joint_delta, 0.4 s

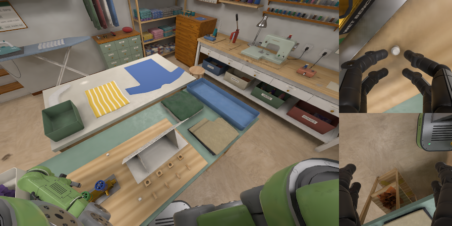R joints 85 -50 86 73 125 141 -50, 105 -496 186, 0 0 -100, 0 100 0, 126, tips 18 -74 147, 18 74 147, -18 74 147, -18 -74 147. L joints 58 0 16 84 136 125 -22, 287 525 39, 0 0 -100, 18 98 0, 25, tips 18 21 147, 18 -20 147, -18 -20 147, -18 20 147. Torso joints 827. Base. Camera 108 -7 850, 65 -7 -76, -10 -99 0

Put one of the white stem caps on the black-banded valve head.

Ri500500500m500500500r500500500 L500506480487525456526501t500500501i500500500m500500500r500500500 B500500500
